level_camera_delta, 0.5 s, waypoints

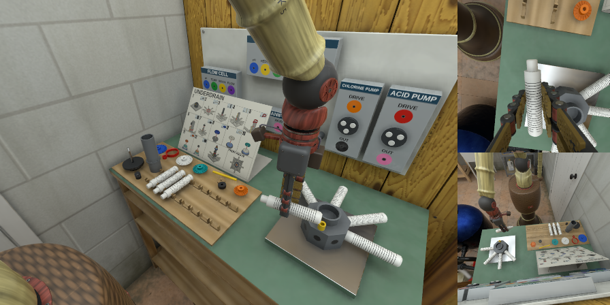R 123 382 349, 0 100 1, 47 -1 88, 26. Base. Camera 571, -2 56 83, 100 3 0

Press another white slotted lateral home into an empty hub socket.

R618508420499563499492 B500500500
